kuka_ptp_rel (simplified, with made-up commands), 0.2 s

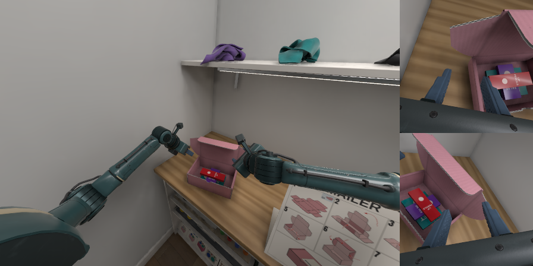R joints 87 25 -100 107 25 -61 39, 563 9 237, 80 30 -51, 59 -54 60, 53. L joints 38 37 -27 89 48 -70 -1, 615 270 151, 59 -23 -78, -38 -93 -1, 51. Torso joints 499. Base. Head 19 31. Camera 115 29 591, 81 28 -51, 32 -95 0

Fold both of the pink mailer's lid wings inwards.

R: PTP_REL {A1 -0.63, A2 2.86, A3 3.36, A4 -4.48, A5 13.04, A6 4.32, A7 -0.83}
R: GRIP(54.9)
L: PTP_REL {A1 5.72, A2 -0.76, A3 -0.62, A4 -7.21, A5 5.89, A6 -2.13, A7 -9.50}
L: GRIP(53.6)
